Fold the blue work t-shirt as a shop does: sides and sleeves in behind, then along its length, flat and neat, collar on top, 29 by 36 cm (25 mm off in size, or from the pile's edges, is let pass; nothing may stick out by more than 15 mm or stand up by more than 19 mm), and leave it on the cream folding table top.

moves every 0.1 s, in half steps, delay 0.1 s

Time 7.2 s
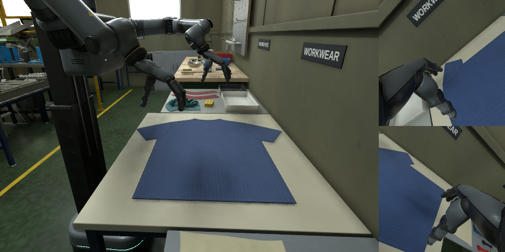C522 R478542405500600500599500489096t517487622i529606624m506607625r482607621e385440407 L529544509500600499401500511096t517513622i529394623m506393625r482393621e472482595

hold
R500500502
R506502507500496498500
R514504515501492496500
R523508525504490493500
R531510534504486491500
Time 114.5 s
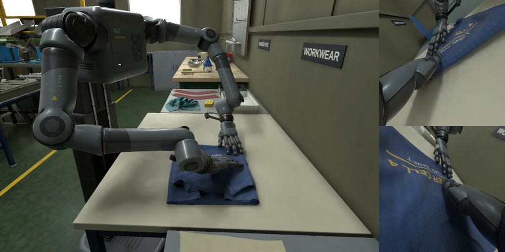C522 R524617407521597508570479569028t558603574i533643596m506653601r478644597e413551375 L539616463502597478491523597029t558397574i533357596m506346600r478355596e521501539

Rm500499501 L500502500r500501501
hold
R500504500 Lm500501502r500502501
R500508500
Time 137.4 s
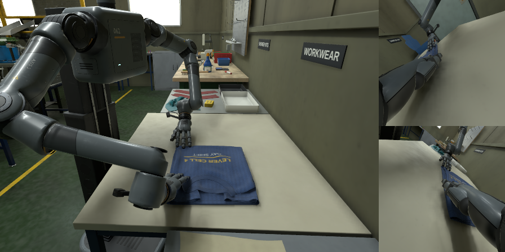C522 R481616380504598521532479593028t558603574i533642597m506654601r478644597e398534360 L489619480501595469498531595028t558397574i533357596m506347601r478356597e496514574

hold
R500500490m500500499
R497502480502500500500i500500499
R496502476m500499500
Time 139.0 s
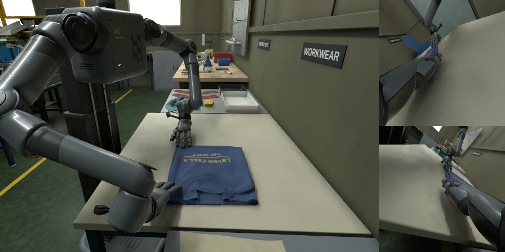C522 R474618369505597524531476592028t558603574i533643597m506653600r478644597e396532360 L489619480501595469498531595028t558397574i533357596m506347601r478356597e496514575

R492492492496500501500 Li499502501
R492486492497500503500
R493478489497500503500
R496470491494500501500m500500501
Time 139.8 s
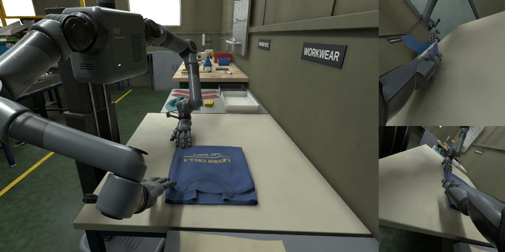C522 R470608365503598518532482593028t558603574i533643597m506652602r478644597e391525356 L489619480501595469498531595028t558397574i533358596m506347601r478356597e496514574

R501492498 Li499501502
Li500500501
R502500500
hold
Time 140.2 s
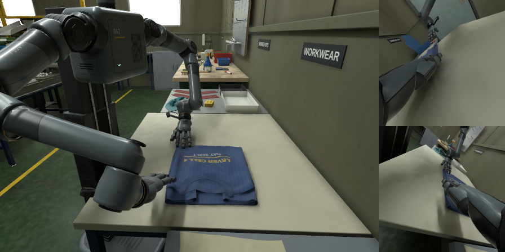C522 R470605364503599517532483593028t558603574i533643597m506653601r478644597e390522356 L489619480501595469498531595028t558397574i533358597m506347601r478356597e496514575

hold
hold
R495496495500506500500 L500488502506500501500
R492492492498514500500 L500470502508500500500r501501502
R489490490498518500500 L499464502508500500500
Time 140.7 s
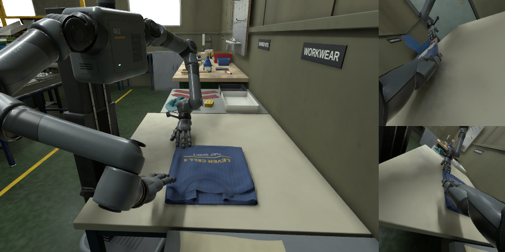C522 R470605364503598517534483593028t558603574i533643597m506653601r478644597e389522356 L489618480501595470498530595027t558397574i533358597m506348603r478356597e496513575

R487488491498518500500 L499464504506498501500i500499499m500501502r500500499
R487488491498516500500 L502466508506496501500m500497497r500499499
R489490490498516500500e481474498 L504470509506492501500m500496495
R489492488498518500500 L507472513507490502500m500496495
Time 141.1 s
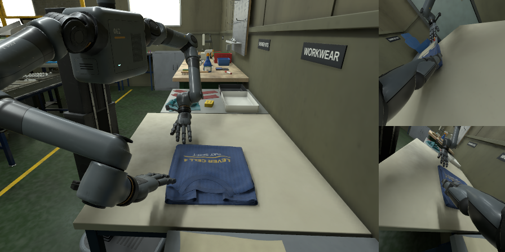C522 R467602362505599515546485588028t558603574i533643597m506653601r478644597e384518356 L489610482501597475497525597026t558397574i533357597m506351606r478356598e497506577

R489490490498518500500 L510472516507490502500
R487490491498518500500 L513474520506490501500
R489490490498516500500 L516474523506490501500
R489490490498516500500 L519476526504490501500
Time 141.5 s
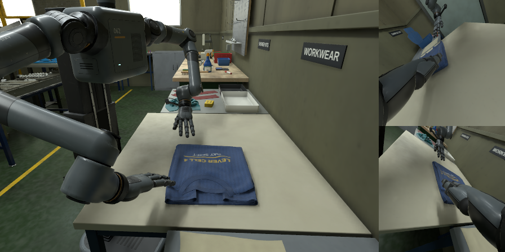C522 R465600359506599512558486581028t558603574i533643597m506653601r478644597e379512356 L491604485502598480489520597028t558397574i533357597m506347601r478355597e494499580

R489490490498518500500 L524478529504488501500
R489490490498518500500 L524478533506488501500
R489490490498516500500 L527480535506490501500
R489490490496516501500 L530482538504490501500
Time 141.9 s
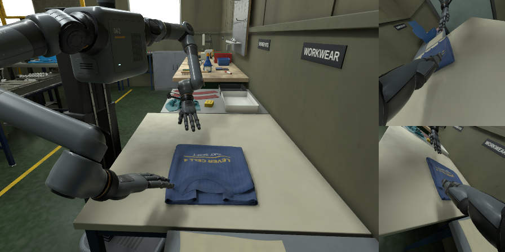C522 R463598357507599510568488572028t558603574i533643597m506653601r478644597e375507357 L496599492503599484480516597028t558397574i533357597m506347601r478355597e491491583

R489490490496518501500e488468501 L532484540504490501500
R489490490498518500500e484472504 L535488543506490501500
R490490492498516500500e485478506 L533490542506490501500
R495494495e492484502 L521494528504494501500
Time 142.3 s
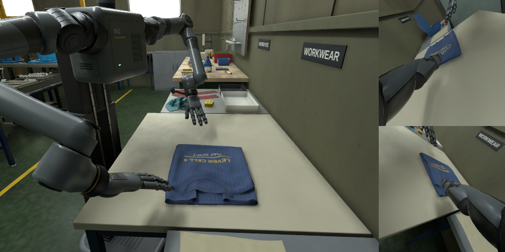C522 R460596354508599507577489563028t558603574i533643597m506653601r478644597e371501358 L503596501503599488473513596028t558397574i533357597m506347601r478355597e490481582

R498498499500502500500e498496500
hold
hold
hold
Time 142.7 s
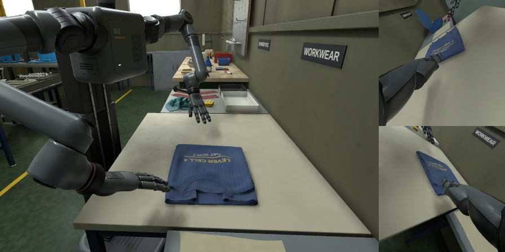C522 R460595354508599506579490560028t558603574i533643597m506653601r478644597e370499358 L506595504503599490471511595028t558397574i533357597m506347601r478355597e490477582

hold
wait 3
R518500531502492500500 L521502466498504499500
R536500563504484499500e524512488 L542502434496508499500
R544504572506480499500e531514484 L549506422496508499500
